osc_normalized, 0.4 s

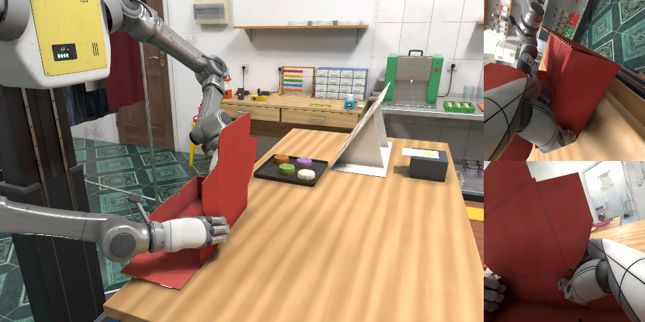R 556 -75 903, 2 89 -46, 97 10 24, 0, tips 20 59 128, 23 73 135, 7 68 135, -11 64 131. L 516 130 885, 54 3 -84, -2 100 2, 11, tips 16 -37 135, 24 -64 134, 6 -64 134, -12 -63 131. Base. Camera 943 -759 1366, -38 85 -35, 91 41 -1

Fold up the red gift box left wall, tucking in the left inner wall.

[0.000, 0.000, 0.000, 0.000, 0.000, 0.000, 1.00, 0.006, 0.001, -0.001, 0.000, 0.000, 0.000, 0.000, 0.000, 0.000, -0.001, 0.007, 0.007, -0.027, -0.018, 0.026, -0.011, 0.250, -0.004, 0.15, -0.016, 0.120, -0.004, 0.007, -0.110, 0.010, 0.000, -0.096, 0.003, 0.000, -0.091, 0.000, 0.000, 0.000, 0.000]
